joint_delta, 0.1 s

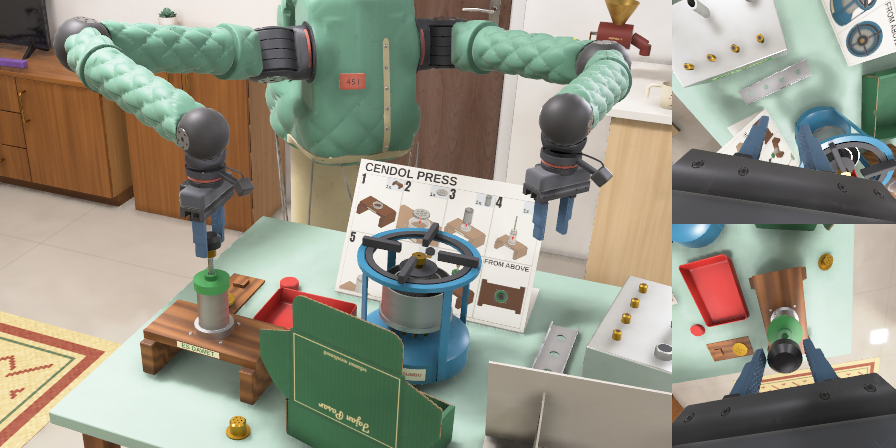R joints 119 60 -121 89 -76 85 152, 821 -519 271, 0 0 -100, 80 -60 0, 52. L joints 98 20 -91 63 96 -95 -125, 983 68 301, 0 0 -100, 19 -98 0, 42. Torso joints 626. Base. Camera 2158 -685 992, -85 26 -45, 28 96 1

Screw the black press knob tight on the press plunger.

R496502506502497500444500 L500500500501500500500500 B500500500
